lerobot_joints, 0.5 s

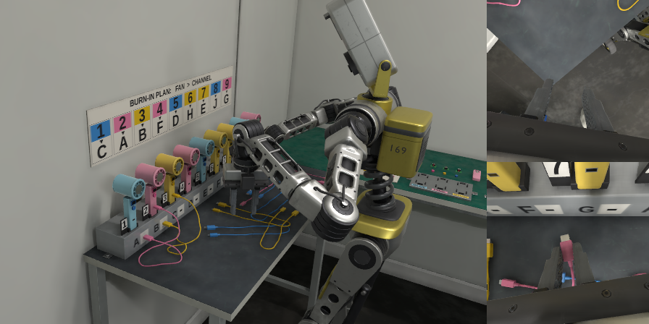R joints 63 34 -88 99 39 -63 60, 508 -90 63, 49 14 -86, 27 -96 0, 16. L joints -42 63 63 131 85 -115 -35, 232 435 232, 0 0 -100, -80 -61 0, 42. Torso joints 460. Base. Camera -254 1376 808, 43 -82 -39, -87 -49 6
{"right_j1.pos": 62.8, "right_j2.pos": 34.0, "right_j3.pos": -88.0, "right_j4.pos": 99.5, "right_j5.pos": 39.1, "right_j6.pos": -63.2, "right_j7.pos": 59.9, "right_grip.pos": 15, "left_j1.pos": -42.4, "left_j2.pos": 63.0, "left_j3.pos": 62.6, "left_j4.pos": 130.6, "left_j5.pos": 85.2, "left_j6.pos": -115.0, "left_j7.pos": -35.1, "left_grip.pos": 38, "t1.pos": 460.0, "forward.pos": 0.0, "left.pos": 0.0, "turn_left.pos": 0.0}

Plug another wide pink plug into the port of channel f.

{"right_j1.pos": 61.3, "right_j2.pos": 21.8, "right_j3.pos": -87.2, "right_j4.pos": 88.9, "right_j5.pos": 33.5, "right_j6.pos": -71.0, "right_j7.pos": 73.7, "right_grip.pos": 0, "left_j1.pos": -42.5, "left_j2.pos": 62.9, "left_j3.pos": 62.5, "left_j4.pos": 130.6, "left_j5.pos": 85.1, "left_j6.pos": -114.9, "left_j7.pos": -35.2, "left_grip.pos": 38, "t1.pos": 460.8, "forward.pos": -0.1, "left.pos": 0.0, "turn_left.pos": 0.0}
